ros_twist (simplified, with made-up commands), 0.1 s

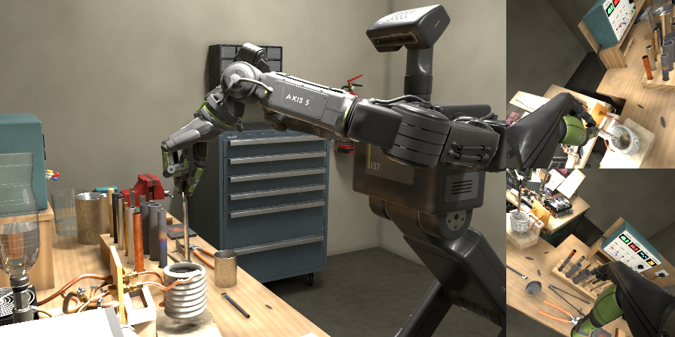R 373 -371 399, 0 0 -100, 100 0 0, 96, tips 15 -12 123, 21 106 124, 4 106 125, -13 107 122, -28 104 102. L 623 32 337, 4 -2 -100, -82 57 -4, 0, tips 15 -40 125, 16 -54 126, 6 -43 69, -10 -41 61, -22 -40 55. Camera 923 887 536, -45 -87 -18, -89 46 0

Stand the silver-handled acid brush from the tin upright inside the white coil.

right_twist: {linear: {x: 0.000, y: 0.000, z: 0.000}, angular: {x: 0.00, y: 0.00, z: 0.00}}
right_gripper: {position: 0.096}
right_thumb: {thumb_x: 0.000, thumb_y: 0.000, thumb_z: 0.000}
right_index: {index_x: 0.000, index_y: 0.000, index_z: 0.000}
right_middle: {middle_x: 0.000, middle_y: 0.000, middle_z: 0.000}
right_ring: {ring_x: 0.000, ring_y: 0.000, ring_z: 0.000}
right_little: {little_x: 0.000, little_y: 0.000, little_z: 0.000}
left_twist: {linear: {x: 0.004, y: -0.012, z: -0.173}, angular: {x: -0.03, y: -0.08, z: -0.01}}
left_gripper: {position: 0.000}
left_thumb: {thumb_x: 0.000, thumb_y: 0.000, thumb_z: 0.000}
left_index: {index_x: 0.000, index_y: 0.000, index_z: 0.000}
left_middle: {middle_x: 0.000, middle_y: 0.000, middle_z: 0.000}
left_ring: {ring_x: 0.000, ring_y: 0.000, ring_z: 0.000}
left_little: {little_x: 0.000, little_y: 0.000, little_z: 0.000}
